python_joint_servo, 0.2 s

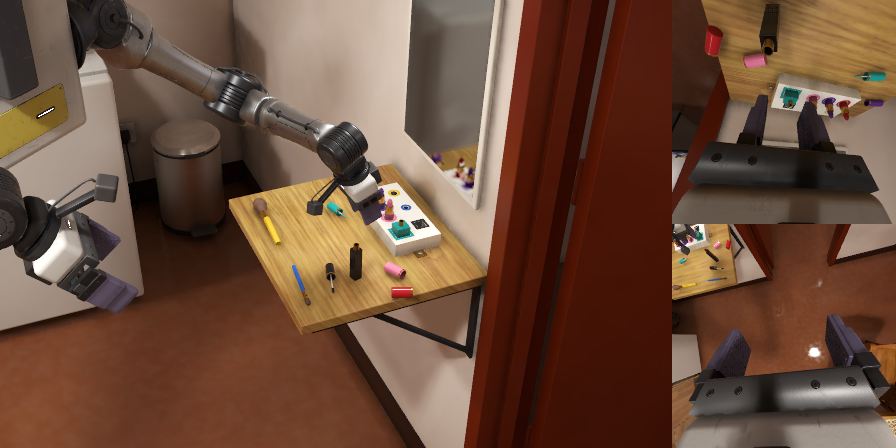R joints 59 55 -36 118 -93 79 2, 505 -226 1319, 38 56 -74, 80 -59 -4, 94. L joints 14 47 -17 99 29 -95 75, 473 474 986, 15 31 -94, -86 52 4, 39. Torso joints 517. Base. Camera 1188 -824 2016, -42 69 -58, 85 52 1
right.servo_j([1.022, 0.951, -0.627, 2.062, -1.616, 1.387, 0.028])
right.gripper.move(0.094)
left.servo_j([0.242, 0.821, -0.301, 1.736, 0.508, -1.652, 1.312])
left.gripper.move(0.039)
torso.move(0.517)
base.move(0.000, 0.000, 0.000)

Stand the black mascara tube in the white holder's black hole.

right.servo_j([1.021, 0.951, -0.628, 2.063, -1.617, 1.387, 0.029])
left.servo_j([0.238, 0.732, -0.333, 1.822, 0.426, -1.759, 1.465])
